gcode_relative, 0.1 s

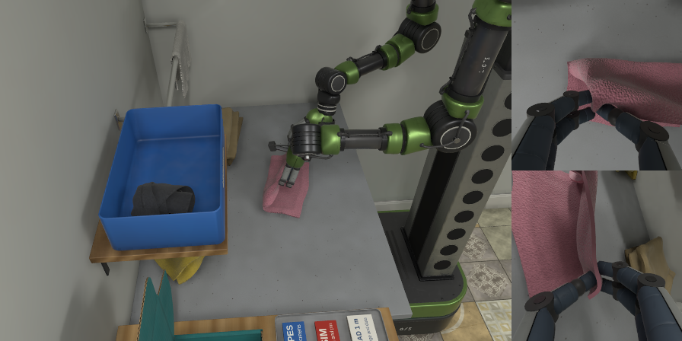R 437 -38 95, 73 20 -65, 68 -25 69, 0, tips 0 -6 141, 12 7 144, -12 6 144. L 475 119 94, 26 -7 -96, -25 -97 0, 0, tips 0 7 142, 12 -10 145, -12 -8 145. Base. Camera 574 1041 1001, -1 -73 -68, -100 4 -3

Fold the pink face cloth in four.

T1 G91 G1 X-5.9 Y1.1 Z-6.7 A0.1 B-0.4 C-0.2 S0.1
T2 G91 G1 X-5.8 Y1.1 Z-6.7 A0.4 B0.7 C-0.4 S0.0
